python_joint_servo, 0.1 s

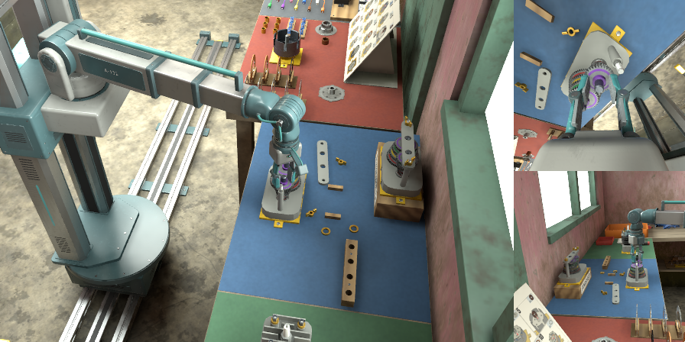R joints 18 92 110 110 0 -92 36, 694 -213 109, 0 0 -100, -81 -58 0, 32. Torso joints 628. Camera 788 -1183 1134, -12 69 -72, 99 17 0
arm.servo_j([0.319, 1.599, 0.110, 0.110, -0.003, -1.602, 0.633])
arm.gripper.move(0.032)
torso.move(0.628)

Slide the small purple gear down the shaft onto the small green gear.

arm.servo_j([0.318, 1.641, 0.112, 0.112, -0.003, -1.645, 0.634])
